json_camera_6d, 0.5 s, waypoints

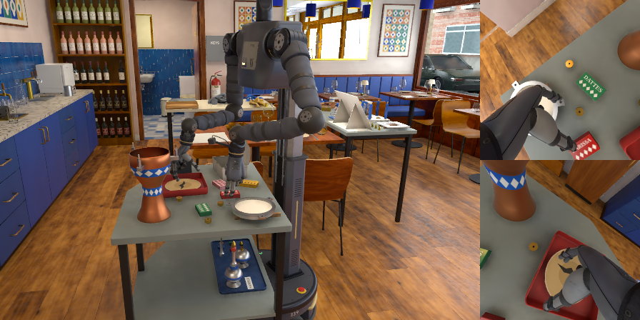R -244 63 1703, 41 88 24, -91 42 2, 90, tips 15 -5 125, 23 99 125, 6 100 125, -10 40 66, -21 39 60. L -51 98 1529, -19 59 79, -8 -81 58, 88, tips 15 6 125, 24 -96 127, 6 -99 126, -10 -40 66, -22 -39 60. Base. Camera 666, 0 -95 -30
{"right": {"position": [-0.244, 0.063, 1.703], "rotation": [0.086, 0.223, -0.971, -0.907, 0.421, 0.017], "gripper": 0.090, "thumb": [0.015, -0.005, 0.125], "index": [0.023, 0.099, 0.125], "middle": [0.006, 0.100, 0.125], "ring": [-0.010, 0.040, 0.066], "little": [-0.021, 0.039, 0.060]}, "left": {"position": [-0.051, 0.098, 1.529], "rotation": [-0.978, -0.046, -0.204, -0.084, -0.809, 0.582], "gripper": 0.088, "thumb": [0.015, 0.006, 0.125], "index": [0.024, -0.096, 0.127], "middle": [0.006, -0.099, 0.126], "ring": [-0.010, -0.040, 0.066], "little": [-0.022, -0.039, 0.060]}, "base": [0.000, 0.000, 0.000]}

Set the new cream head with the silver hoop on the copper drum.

{"right": {"position": [-0.244, 0.063, 1.703], "rotation": [0.087, 0.225, -0.970, -0.905, 0.426, 0.018], "gripper": 0.090, "thumb": [0.015, -0.006, 0.124], "index": [0.024, 0.099, 0.125], "middle": [0.006, 0.099, 0.125], "ring": [-0.010, 0.041, 0.067], "little": [-0.021, 0.039, 0.060]}, "left": {"position": [-0.052, 0.098, 1.529], "rotation": [-0.978, -0.046, -0.202, -0.082, -0.808, 0.584], "gripper": 0.088, "thumb": [0.015, 0.006, 0.124], "index": [0.024, -0.100, 0.125], "middle": [0.006, -0.099, 0.125], "ring": [-0.010, -0.040, 0.066], "little": [-0.022, -0.039, 0.060]}, "base": [-0.046, -0.001, 0.037]}
